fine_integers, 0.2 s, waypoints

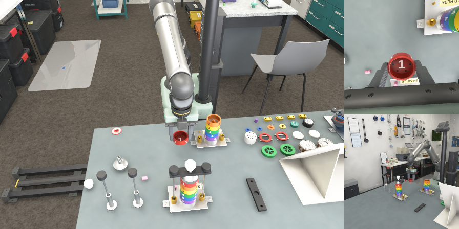R 99 524 135, 0 1 -100, -100 0 0, 55. Camera 188 1133 789, -7 -74 -66, -100 10 0
9901,52439,13508,-22141,22237,81,5468

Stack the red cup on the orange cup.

5857,50180,15808,-22187,22254,66,4474
